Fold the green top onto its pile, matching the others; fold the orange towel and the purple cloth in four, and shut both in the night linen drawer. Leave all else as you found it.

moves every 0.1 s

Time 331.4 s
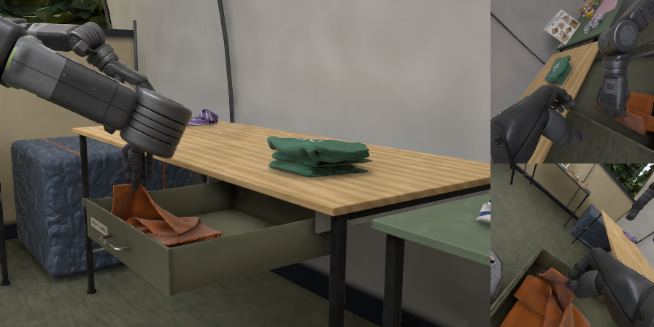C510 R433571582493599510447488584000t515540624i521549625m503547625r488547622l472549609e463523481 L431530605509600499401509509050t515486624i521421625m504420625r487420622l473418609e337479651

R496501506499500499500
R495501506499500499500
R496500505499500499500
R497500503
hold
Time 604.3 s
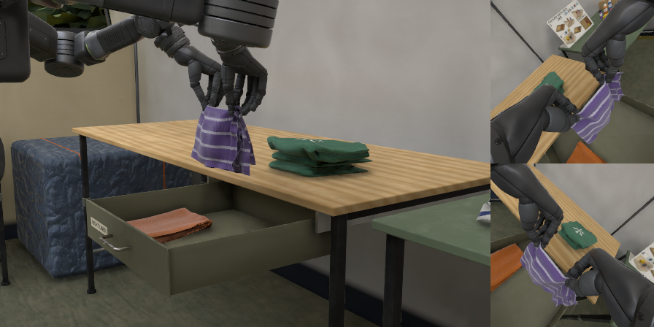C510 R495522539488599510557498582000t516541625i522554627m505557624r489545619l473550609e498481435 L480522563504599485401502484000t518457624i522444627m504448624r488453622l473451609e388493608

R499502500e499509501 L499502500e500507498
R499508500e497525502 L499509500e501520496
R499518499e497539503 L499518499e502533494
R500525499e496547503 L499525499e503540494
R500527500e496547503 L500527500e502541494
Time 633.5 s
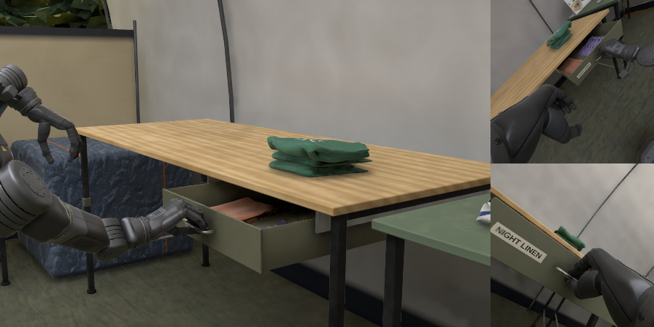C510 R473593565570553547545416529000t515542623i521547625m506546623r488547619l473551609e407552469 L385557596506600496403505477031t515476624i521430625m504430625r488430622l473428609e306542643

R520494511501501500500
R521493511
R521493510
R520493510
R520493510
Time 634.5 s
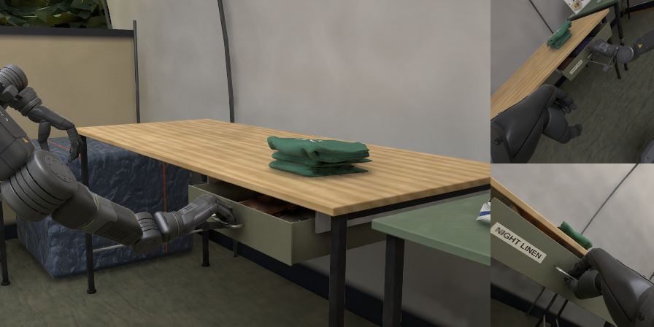C510 R489593575570554547545416529000t515542623i521547625m506546623r488547619l473551609e412550485 L385557596506600496403505477031t515476624i521430625m504430625r488430622l473428609e306542643

hold
hold
R505493500
R507493501
R508493501
R509493501
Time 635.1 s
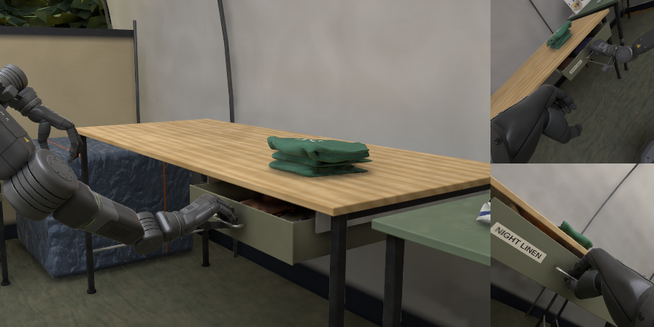C510 R490593575570554547545416529000t515542623i521547625m506546623r488547619l473551609e413550486 L385557596506600496403505477031t515476624i521430625m504430625r488430622l473428609e306542643

R509492501
R509492501501501499500
R509492501
R509492501
R510492501
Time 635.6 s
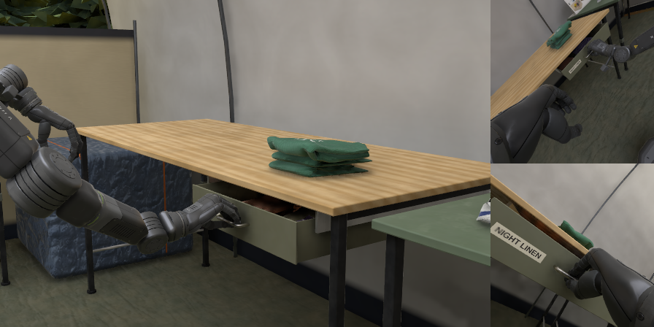C510 R492593576571553547545415528000t515542623i521547625m506546622r488547619l473551609e413549489 L385557596506600496403505477031t515476624i521430625m504430625r488430622l473428609e306542643

R510492501
R510491500
R510491500
R510491500
R510491500
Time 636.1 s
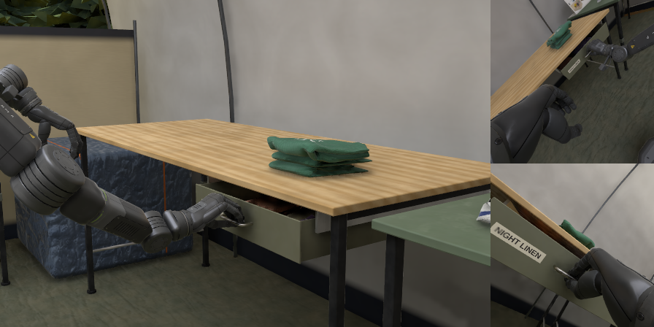C510 R494593578571553547545415528000t515542623i521547625m506546622r488547619l473550609e414549491 L385557596506600496403505477031t515476624i521430625m504430625r488430622l473428609e306542643

R510491500
R510491499
R511490499
R511490499
R511490499
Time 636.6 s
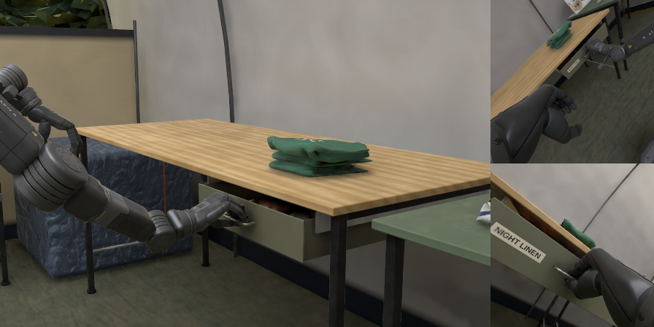C510 R496593579571553547545415528000t515542623i521547625m506545622r488547619l473550609e414548494 L385557596506600496403505477031t515476624i521430625m504430625r488430622l473428609e306542643

R511490499
R511490499
R511490499
R511489498
R511489498501502499500
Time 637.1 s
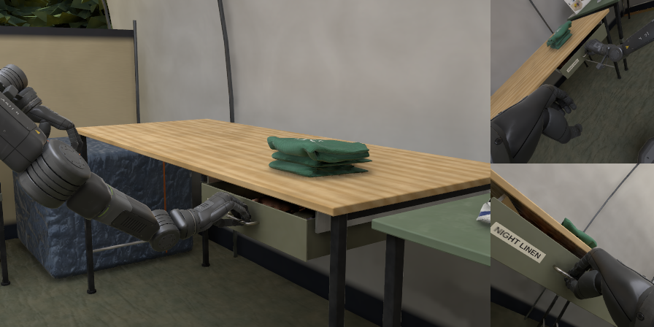C510 R498593580570553547545415529000t515541623i521547625m506545622r488547619l473550609e415547496 L385557596506600496403505477031t515476624i521430625m504430625r488430622l473428609e306542643

R512489498
R512489498
R511489498
hold
hold
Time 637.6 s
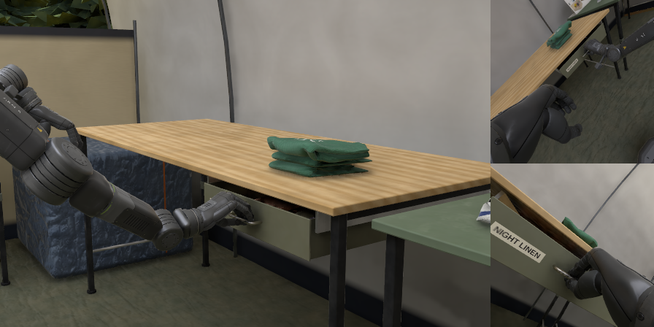C510 R499593581571553546545415528000t515541623i521547625m506545622r488547619l474550609e415547499 L385557596506600496403505477031t515476624i521430625m504430625r488430622l473428609e306542643

hold
R508489496
R509488496
R510488496500501499500
R510488495
R510487495
R510487495
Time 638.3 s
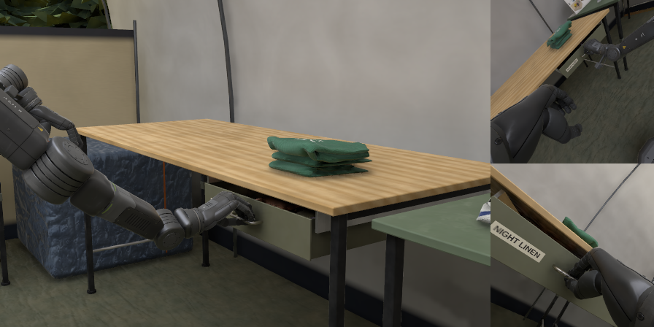C510 R500593581571553546545415529000t516541623i521547625m506545622r488547619l474550609e415546499 L385557596506600496403505477031t515476624i521430625m504430625r488430622l473428609e306542643

R511487495
R511486495501502498500
R511486496
R511486497
R511485497i497479488
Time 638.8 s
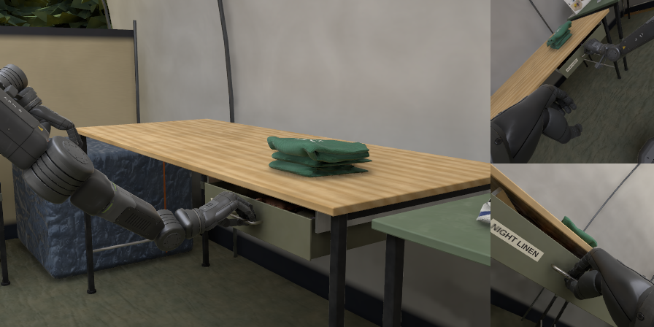C510 R501593581572553545544415528000t515541623i521547624m506545622r488547619l474550609e415546500 L385557596506600496403505477031t515476624i521430625m504430625r488430622l473428609e306542643

R499498499500500500500
hold
hold
hold
hold
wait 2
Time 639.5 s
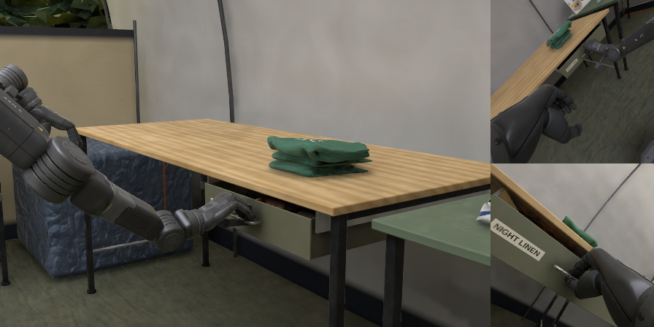C510 R500594581572553546544415529000t515543623i521548625m506545622r488547619l473551609e415546500 L385557596506600496403505477031t515476624i521430625m504430625r488430622l473428609e306542643

Rt505531483i498484492m499497498r500503501l499500500
Rt502510495i500502499m499508501r500511502l498507501
Rt501488501i501515501m499518503r499518502l498516501
Rt500482502i501518501m499521503r500514501l500518500
Rt500481502i500517501m500518503r500511501l501511499
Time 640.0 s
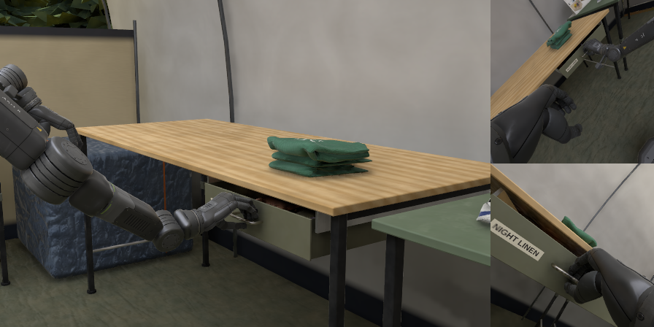C510 R500594580572553545544415529013t515530624i521558624m504557623r488564621l472568610e415546500 L385557596506600496403505477031t515476624i521430625m504430625r488430622l473428609e306542643

R502497501t500491501i500516501m500517503r500506501l501505499
Ri499514501m500515503
Ri499514501m499516503
Ri499513502m499516504r500502500
Ri500513503m499516504r500501500
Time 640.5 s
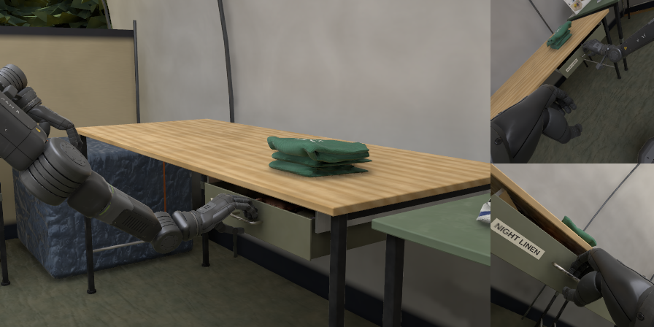C510 R499594579572553545544415529025t515525624i520565623m504564623r488569622l472571609e415547499 L385557596506600496403505477031t515476624i521430625m504430625r488430622l473428609e306542643

Ri500513503m499516504
R504493503i501513503m500516504
R504493503i501514503m500516504
R503493502i501514503
R502492502m500515503
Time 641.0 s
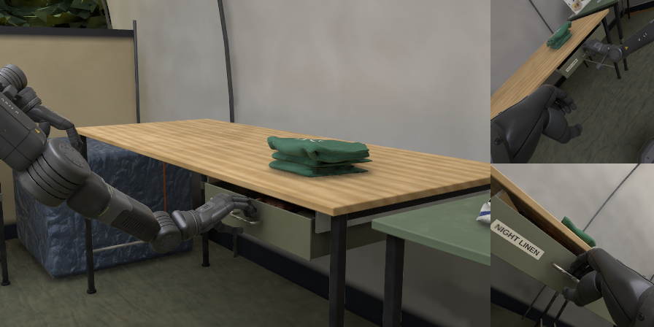C510 R498594579572553545544415529029t515525624i521567625m504569625r488569622l472571609e415547498 L385557596506600496403505477031t515476624i521430625m504430625r488430622l473428609e306542643

R502492502i501514502
R501493501m499513503
R501493501
R501494501m499510503
Ri500509501m499508502
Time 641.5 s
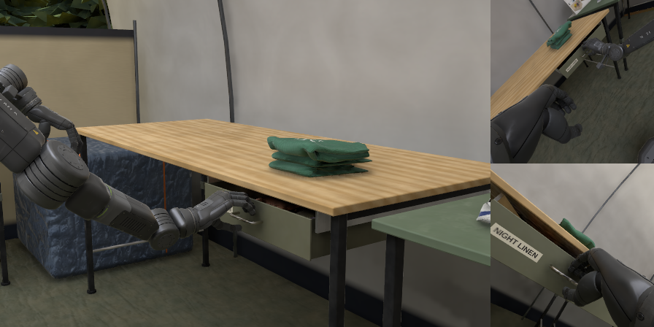C510 R498592579572553546544415529033t515525624i521572626m504573627r488569622l472571609e415547495 L385557596506600496403505477031t515476624i521430625m504430625r488430622l473428609e306542643

Ri500508501m500506502
Ri500507501m500505501
Ri500506501m500504501
R502496501t500495500i500511500m500509500r500505500l500505500 Lt500504500i500496500m500496500r500495500l500495500
R499494500t500490500i500518499m500515500r500510500l500511500 Lt500510500i500490500m500490500r500490500l500490500
R496492497t500485500i500525498m500522499r500513500l500515500 Lt500515500i500485500m500485500r500486500l500485500
R492490495t500483500i500530496m500526497r500515500l500515499 Lt500517500i500483500m500483500r500484500l500488500
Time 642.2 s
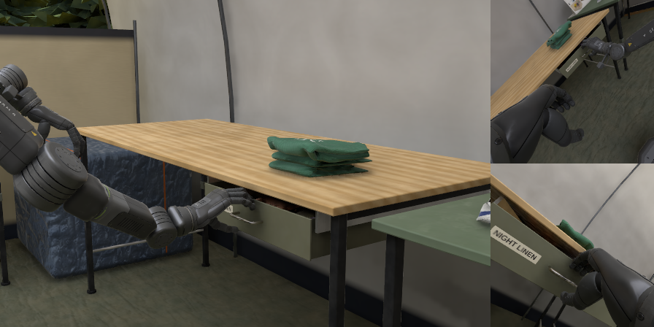C510 R496590578572553546544415529060t515513624i521586625m504588626r488581622l472585610e415548492 L385557596506600496403505477055t515488624i521418625m504418625r488418622l473414609e306542643

R489488493t500482500i500531495m501528496r500517500l500514497 Lt500518500i500483500m500483500r500483500l500489498
R485487491t500482500i500529492m501526495r500516499l500513495 Lt500517500i500484500m500483500r500485500l500489496
R481486488t500486499i500504500m500510499r500515499l500510495 Lt500514499i500487499m500486500r500486500l500488495
R478480487t500492499i500499501m500502501r500509500l500507496 Lm500492500l499491496
R475482485i500491504m500492503r500505500
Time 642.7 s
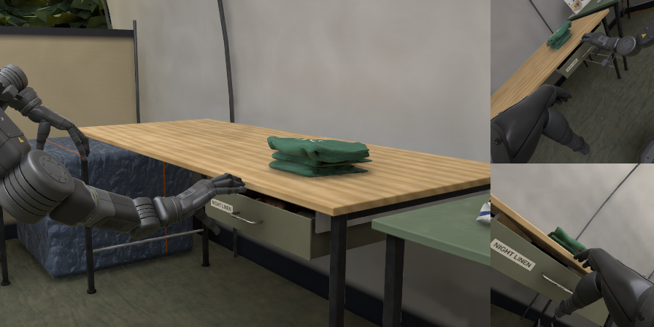C510 R487583572572553545544415529096t515490624i521609622m504612623r487604622l473599605e413549479 L385557596506600496403505477096t515510624i521396625m504396625r487396622l472398604e306542643

R473481484i500494503m500492503
R473480483i500496502m500493502
R473480483
R474481484e496493473
R474481485
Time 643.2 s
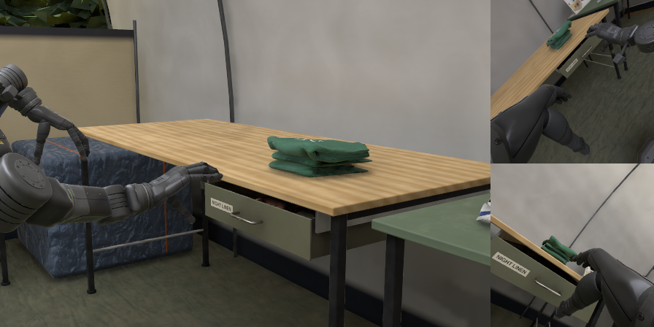C510 R474574563572553545544415528096t515490624i521604625m504604626r487605621l473600605e409548463 L385557596506600496403505477096t515510624i521396625m504396625r487395622l472397603e306542643

R476481486
R478483487
R481485488
R484488490
R487489492
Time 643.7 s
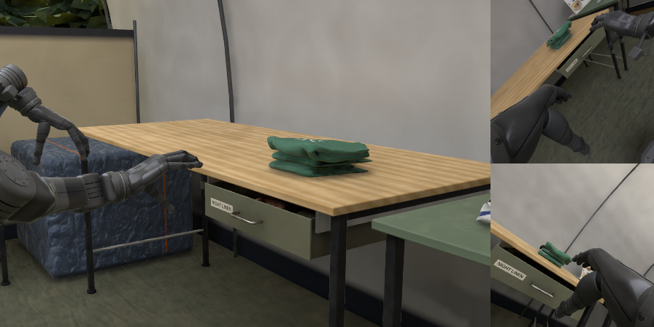C510 R464566557572553545544415528096t515490624i521604625m504604626r487605621l473600605e406545453 L385557596506600496403505477096t515510624i521396625m504396625r487395622l472397603e306542643

R489492494
R492494496
R495496498
R497497498
hold
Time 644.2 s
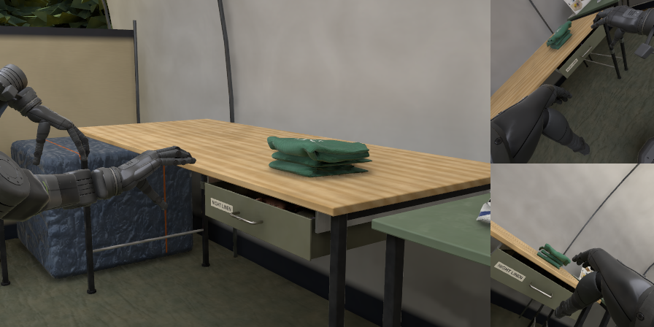C510 R461564555572553545544415528096t515490624i521604625m504604626r487605621l473600605e405543450 L385557596506600496403505477096t515510624i521396625m504396625r487395622l472397603e306542643

hold
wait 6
R499498500
hold
R499499500
hold
